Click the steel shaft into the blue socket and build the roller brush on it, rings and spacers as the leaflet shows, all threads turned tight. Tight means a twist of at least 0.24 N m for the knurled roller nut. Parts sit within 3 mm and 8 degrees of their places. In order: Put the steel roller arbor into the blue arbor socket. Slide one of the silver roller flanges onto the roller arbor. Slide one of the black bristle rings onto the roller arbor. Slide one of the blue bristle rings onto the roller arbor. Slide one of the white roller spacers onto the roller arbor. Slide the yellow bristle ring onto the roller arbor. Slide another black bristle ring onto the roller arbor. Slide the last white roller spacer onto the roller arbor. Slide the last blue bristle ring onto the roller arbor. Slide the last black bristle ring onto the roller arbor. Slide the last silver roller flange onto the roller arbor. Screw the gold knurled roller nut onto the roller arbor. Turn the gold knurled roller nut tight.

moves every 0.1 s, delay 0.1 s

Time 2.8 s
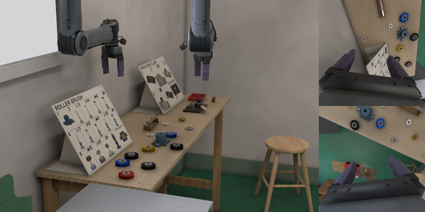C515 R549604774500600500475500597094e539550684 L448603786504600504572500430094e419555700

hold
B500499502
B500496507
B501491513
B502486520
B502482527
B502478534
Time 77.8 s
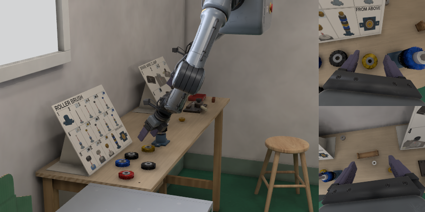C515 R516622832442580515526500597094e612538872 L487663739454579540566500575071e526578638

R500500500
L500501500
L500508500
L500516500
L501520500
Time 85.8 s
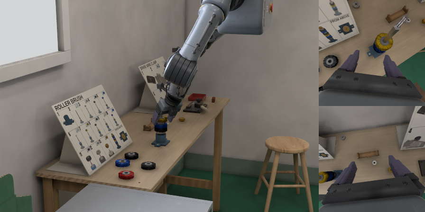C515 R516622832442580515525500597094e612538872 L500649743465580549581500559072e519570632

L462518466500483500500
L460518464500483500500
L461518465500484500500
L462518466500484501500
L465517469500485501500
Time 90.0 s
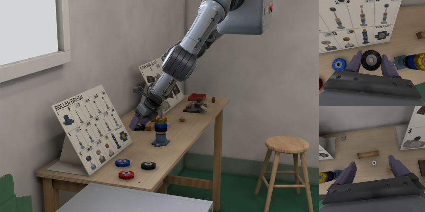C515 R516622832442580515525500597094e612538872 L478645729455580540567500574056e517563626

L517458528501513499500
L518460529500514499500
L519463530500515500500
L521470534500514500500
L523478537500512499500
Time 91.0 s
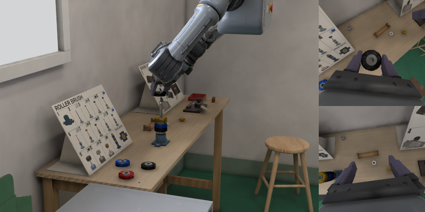C515 R516622832442580515525500597094e612538872 L501619764476580555592500540056e506569647

hold
hold
hold
L500508500
L500516500
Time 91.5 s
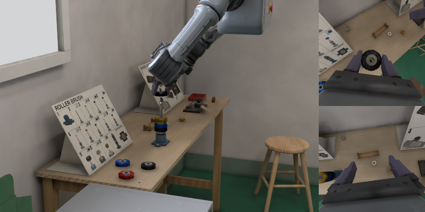C515 R516622832442580515525500597094e612538872 L502620765476580555592500540056e506569647

L500520500
L500520500
L501524500
L501528500
L500532501
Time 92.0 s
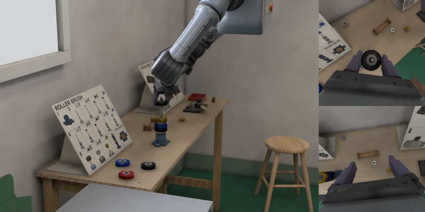C515 R516622832442580515525500597094e612538872 L502632764476580555592500540056e508571647

L499530500
L499523500
L500514501
L500507501
hold
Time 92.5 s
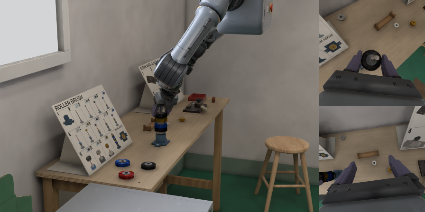C515 R516622832442580515525500597094e612538872 L502644765476580555592500540056e510573648

hold
R497511500500498498493 L499500500500500500516
R495524500500496496481
R492536500499493494500
R490544500499491493468
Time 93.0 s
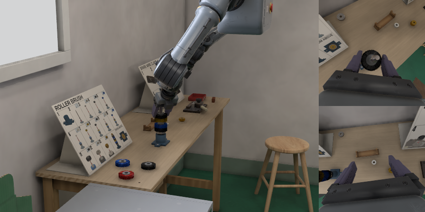C515 R514629832445582513521499598093e611541871 L502645764476580555592500540056e511573648

R489548500499491492500
R490549499499491491479 L501500498
R491547500499491492500 L506497489
R491543500499491493495 L510493478
R494534499500493494500 L509489465
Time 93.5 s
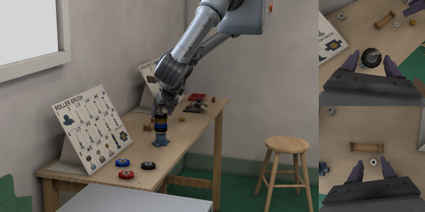C515 R508656833456590502503500600045e599554865 L503643761476580555592500540072e511573646

R495522499500496496500 L505487457500499500504
R498511500 L495487458499493498500
L485488464498487497508
L475487465497483497500
R499499500500500500500 L470487460496482497513
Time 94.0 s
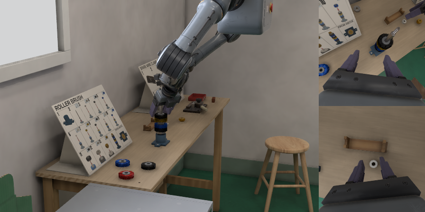C515 R507664832461592499498500600045e593560861 L500637740471582550586499552073e513562629

R499500499 L468486457496482496500
L467485458497482496504
L467485458496482497500
L468486458496482497504
L470486460496483496500
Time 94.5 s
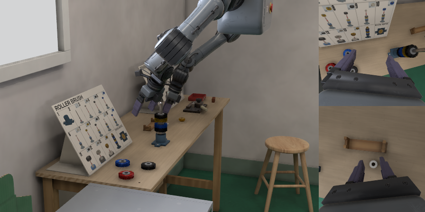C515 R507664832461592499498500600045e593560861 L482628717462587532562498578093e512549618

L472487462497484496500
L478490470497487498500
L485494480498492499500
L493497491499496499500
hold
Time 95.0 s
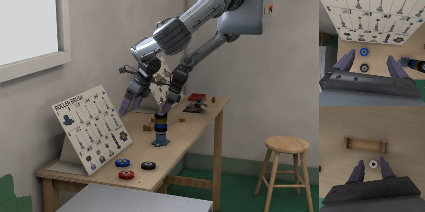C515 R507664832461592499498500600045e593560861 L470623701460590519542500591093e511540614

L500500501
hold
R500501500
R500508500
R501516500
R501521499
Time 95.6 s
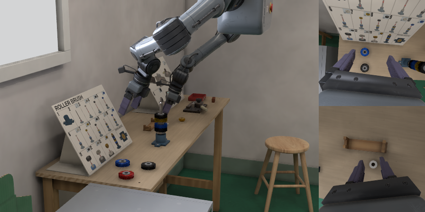C515 R507666833461592499498500600045e593560861 L469623701460590519542500591093e511540614

R500522500
R500519500
R500514500
R500507500
hold
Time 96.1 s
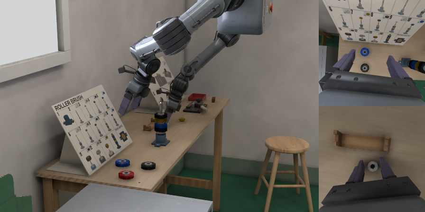C515 R507676832461592499498500600045e590565856 L470623701460590519542500591093e511540614

hold
R500500500500500500460
R500500500500500500460
R500500500500500500460
hold
R500500500500500500460
hold
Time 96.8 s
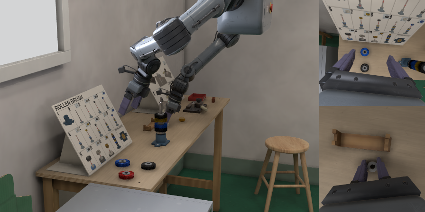C515 R507677832461592499498500600029e590565856 L470623701460590519542500591093e511540614

hold
hold
R499488499500499500500
R499475497500498500500
R499465491500498500500
R499459483500496500500
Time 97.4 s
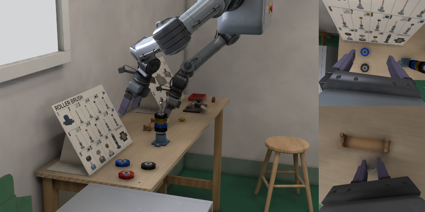C515 R507669831461592499496500600028e591563859 L469623701460590519542500591093e511540614

R499457476500491499500
R498458472500487499500
R497459469500487500500
R498459466500489500500
R498459466500489499500
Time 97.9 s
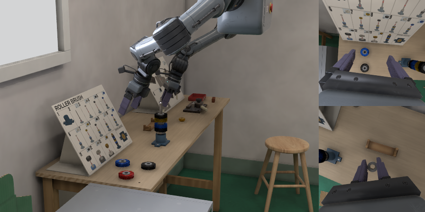C515 R505645816462592492477499597028e592555864 L469623701460590519542500591093e511540614

R497460466499489499500
R497461465499489500500
R498463462500488500500
R497469458500488499500
R496477453500489499500
